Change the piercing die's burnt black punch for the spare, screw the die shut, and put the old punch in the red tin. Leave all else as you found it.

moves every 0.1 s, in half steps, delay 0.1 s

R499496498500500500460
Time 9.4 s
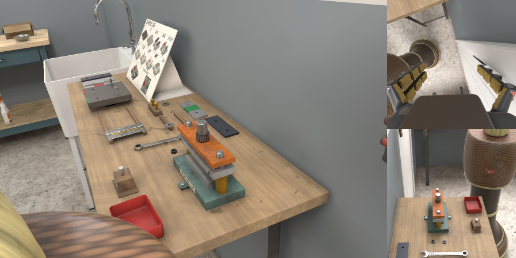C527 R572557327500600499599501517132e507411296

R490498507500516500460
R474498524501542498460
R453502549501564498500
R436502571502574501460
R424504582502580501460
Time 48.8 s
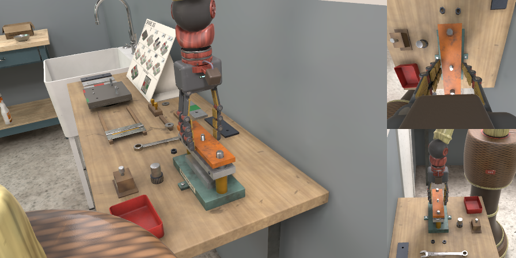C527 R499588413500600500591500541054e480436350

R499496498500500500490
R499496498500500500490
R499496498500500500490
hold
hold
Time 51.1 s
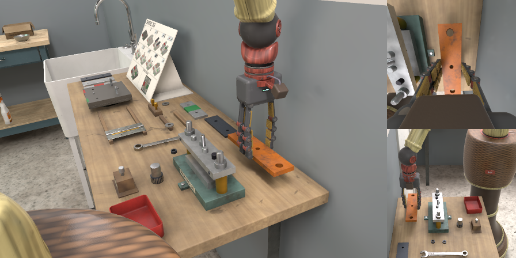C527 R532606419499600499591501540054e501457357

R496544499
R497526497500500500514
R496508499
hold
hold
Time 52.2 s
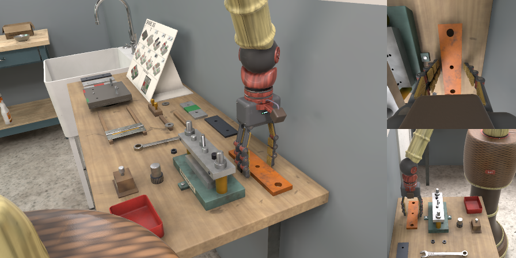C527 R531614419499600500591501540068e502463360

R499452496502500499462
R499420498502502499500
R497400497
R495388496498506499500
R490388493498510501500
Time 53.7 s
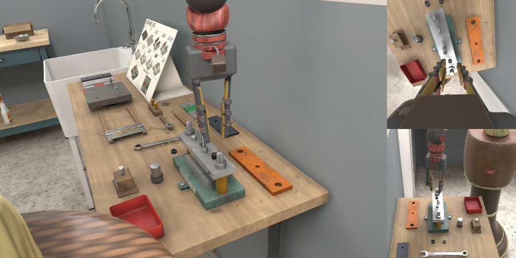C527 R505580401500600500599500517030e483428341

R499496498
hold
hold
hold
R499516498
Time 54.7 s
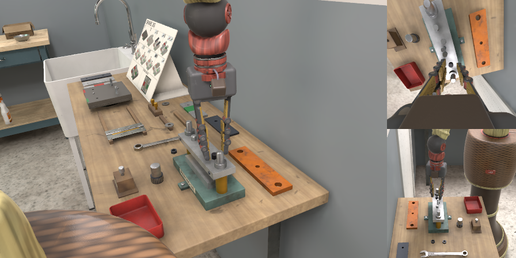C527 R505591401500600499599500517030e484435346

hold
R499494498502500501470
hold
hold
hold
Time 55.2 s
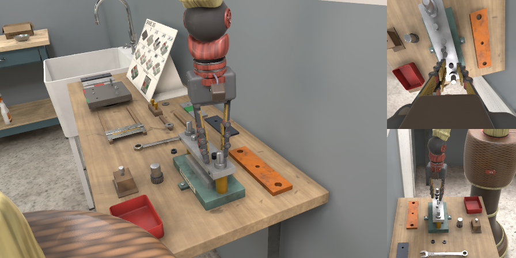C527 R505591401500600500599500517028e485435346

hold
hold
hold
hold
hold
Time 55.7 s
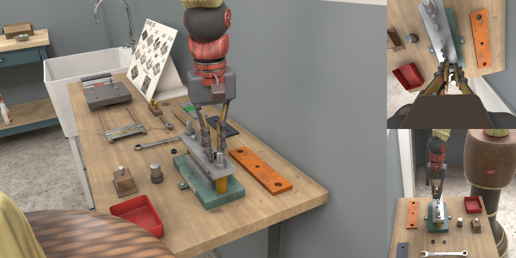C527 R505591401500600500599500517012e485435346

hold
hold
hold
R499486498
R499476498
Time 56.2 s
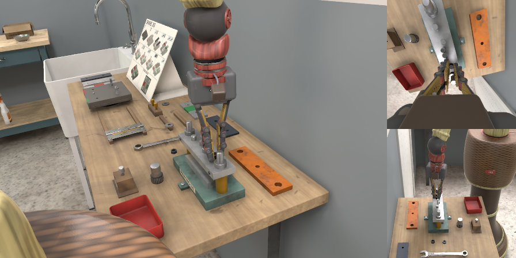C527 R505591402500600500599500517012e485435346

R499464498
R497458495
R497450495
R495446496498500499500
R480452490494498498500
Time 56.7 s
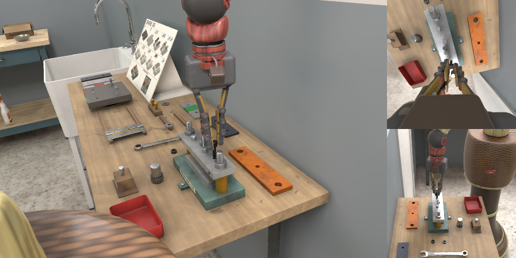C527 R505581401500600500599500517011e483428341

R460462478488494499500
R432480462480488496500
R413498454474484495500
R415534455471482494500
R434564462469480493508
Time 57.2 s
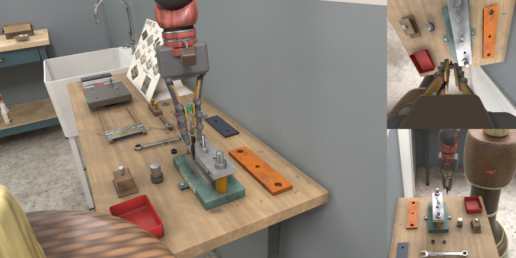C527 R489578393505599484596499527011e472426342

R462592474469480491500
R483600487474482490500
R494592492481488493500
R499570496488492497500
R499544498498494499500
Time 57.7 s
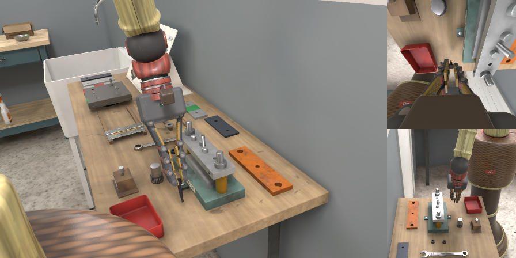C527 R484601390515592464592500539012e467447360

R498526499506498502500
R495514509515500504500
R494512515523500509500
R491518516528500512500
R492522514530500513500
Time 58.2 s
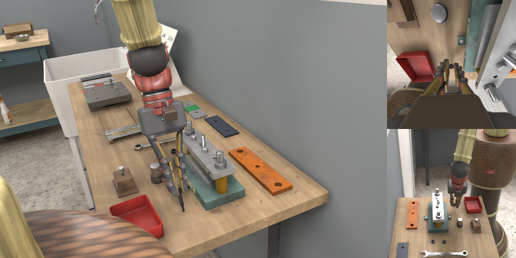C527 R482606393510597477591500540013e469447359

R495524511528500512500
R496524507526500512500
R496522505526500512500
R498520499521500508513
R500510500513500504500
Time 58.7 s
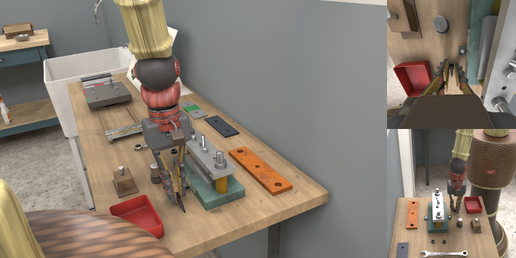C527 R481613395501600497591500540014e473447356

R501502498506500502500
hold
hold
hold
hold
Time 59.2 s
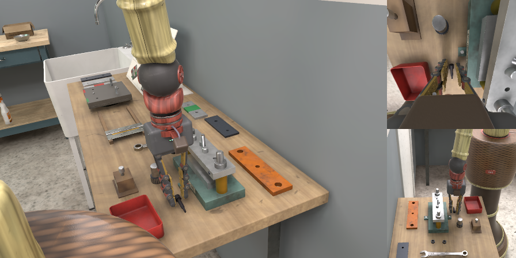C527 R481614395500600500591500540027e474447355

hold
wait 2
R498476499500500500503
R498450499
R496418501502502501500
R487406502500506500500
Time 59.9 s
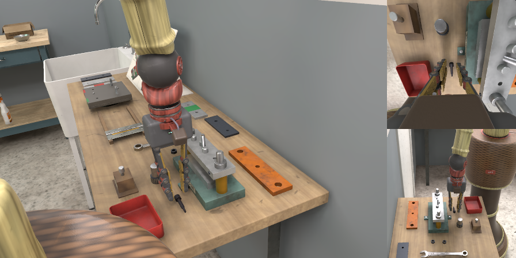C527 R481606395500600500592500540027e473441351

R460414516500510500500
R433438531498514499500
R409468541498516501500
R399488548499518502500
R396498549499518502500
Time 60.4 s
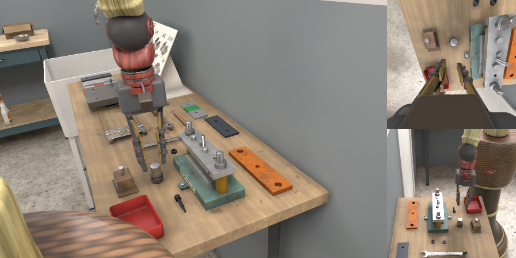C527 R465592403500600500596500529030e462433349

R400502544500516500500
R422508534502516501500
R446516522501514502500
R474512509
hold
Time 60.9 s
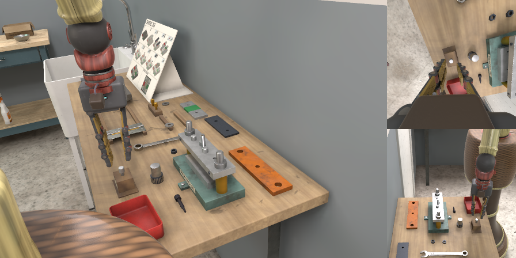C527 R447595411501600499599500517030e451438353

hold
hold
hold
hold
hold
R504498499
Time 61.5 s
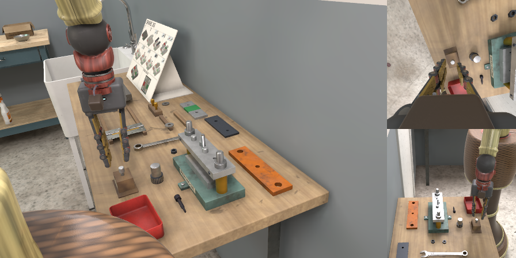C527 R447595411500600500599500517030e451438353

R504498499
hold
hold
R502508499
R506520500
R506532500
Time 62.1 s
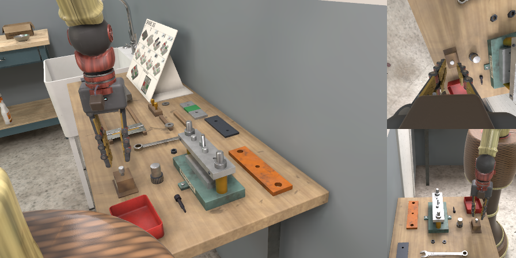C527 R448597411500600500599500517030e452440355

R504532501
R501522498
hold
hold
R501494498500502500470
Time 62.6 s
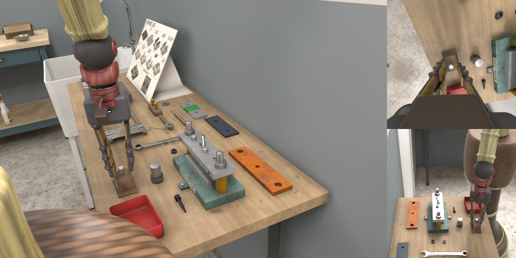C527 R448603412500600500599500517030e452443357

hold
hold
hold
hold
hold
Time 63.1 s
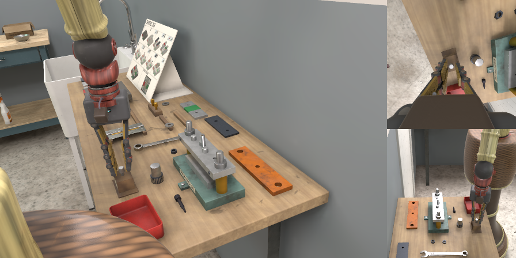C527 R448603412500600500599500516014e452443357

hold
hold
hold
hold
hold
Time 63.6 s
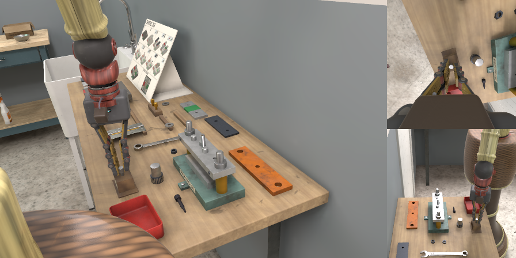C527 R448603412500600500599500516011e452443357

hold
R501488498
R501474498
R501452498
R503432497
R507416496
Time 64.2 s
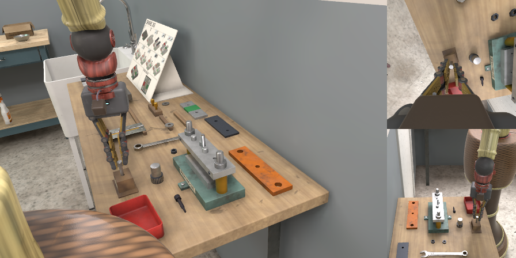C527 R448595412500600500599500516011e452438353

R516410494
R540416491
R568428486
R593452481
R606472480
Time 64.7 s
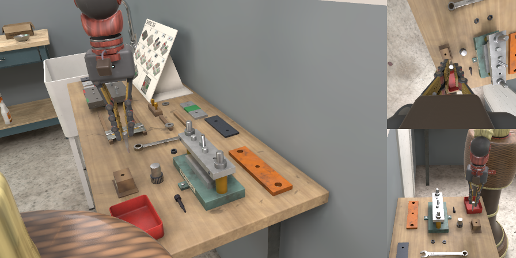C527 R460576409499600500599501516011e459425343

R610490479
R610494479501500498500
R609498477
R609498477
R609502477
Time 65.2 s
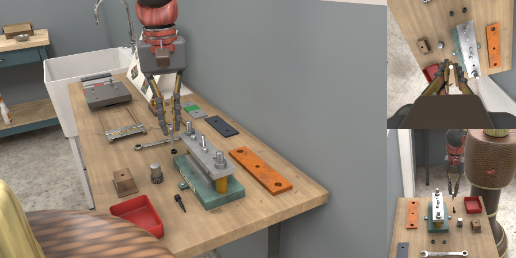C527 R487575405499600500599501516011e473424340

R602506477
R578514483
R551520490
R523514494
hold
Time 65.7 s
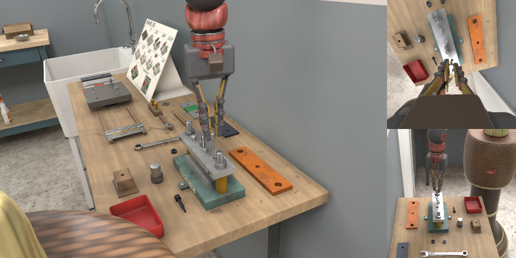C527 R505579402499600500599501516011e483427340

hold
hold
R499498498
hold
hold
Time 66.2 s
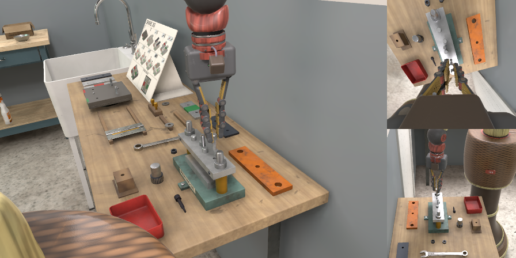C527 R505579401500600500599500516011e483427340

hold
R497496497
hold
hold
hold
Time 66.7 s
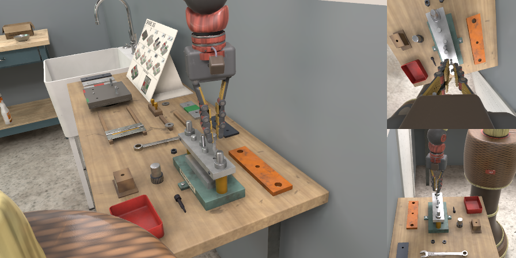C527 R505579401500600500599500516011e483427340

R499502498
R499508498
R497514497
R498512499
R498506499
hold
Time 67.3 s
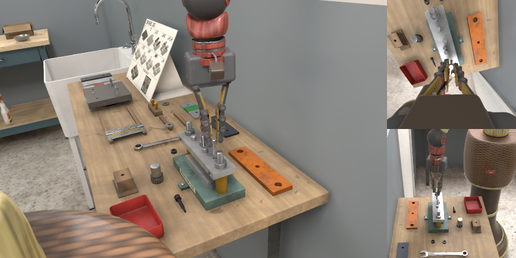C527 R505582402500600500599500516011e483429342

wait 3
R499496498
R499494498
Re499496512
hold
hold
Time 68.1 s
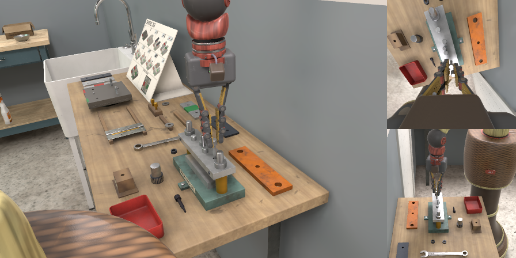C527 R505582402500600500599500516011e483429342

hold
hold
R497506495
R497518495
R497532497
R498534499
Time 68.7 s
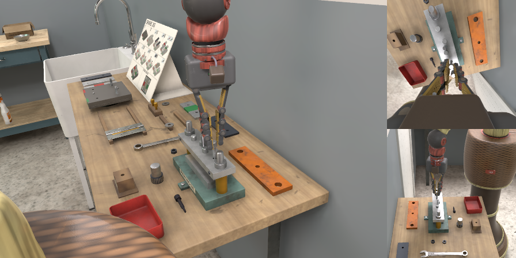C527 R505585401500600500599500516011e484431344

R499532498
R499522498501498498516
R497510497
hold
hold
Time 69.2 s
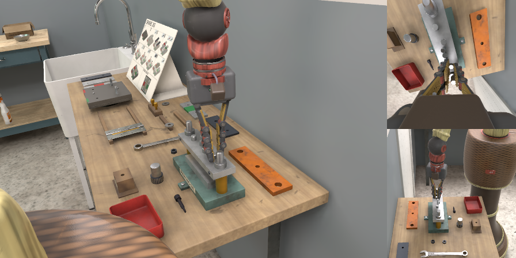C527 R504591402500600500599500517012e484434347

hold
hold
hold
hold
hold
hold
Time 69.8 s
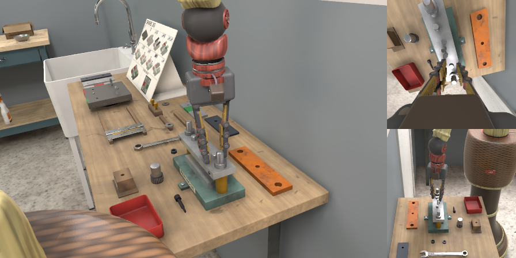C527 R504592401500600500599500517028e484435347

R499482498
R499466498
R501448498
R501440498500500500540
R515442506500494500540
R533454522500488500540
